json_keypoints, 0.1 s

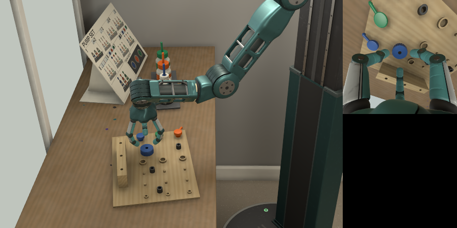R 508 -176 70, 0 0 -100, 42 91 0, 55, tips 0 -36 152, 31 18 152, -31 18 152. Base. Camera 1084 1072 1094, -40 -73 -56, -86 51 -5
{"arm": {"points": [508.7, -176.3, 190.0, 492.5, -209.8, 70.0, 524.0, -142.3, 70.0], "thumb": [0.0, -36.0, 152.1], "index": [30.6, 17.7, 152.0], "middle": [-30.6, 17.7, 152.4]}, "base": [0.0, 0.0, 0.000]}

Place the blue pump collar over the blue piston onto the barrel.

{"arm": {"points": [508.7, -176.3, 181.9, 492.4, -210.1, 61.9, 524.1, -142.1, 61.9], "thumb": [0.0, -36.2, 152.2], "index": [30.1, 17.4, 151.9], "middle": [-30.4, 17.1, 152.3]}, "base": [0.1, 0.0, 0.000]}
